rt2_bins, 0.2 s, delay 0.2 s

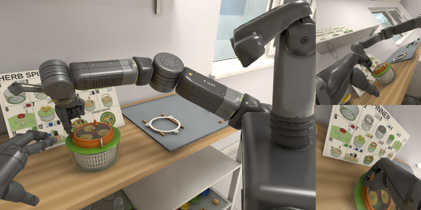R 644 -66 125, 0 0 -100, 54 -84 0, 2, tips 15 33 125, 16 56 126, 6 45 63, -10 43 56, -22 42 51. L 503 158 181, 15 -75 -64, -12 63 -77, 96, tips 15 12 123, 21 -106 124, 4 -106 125, -13 -107 122, -28 -104 102. Base. Camera 182 385 467, 30 -86 -40, -94 -34 2

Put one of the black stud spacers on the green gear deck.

0 128 128 124 128 128 128 255 128 128 128 128 128 128 128 128 128 128 128 128 128 128 128 128 128 128 128 128 128 0 128 128 128 128 128 128 128 128 128 128 128 128 128 128 128 128 128 128
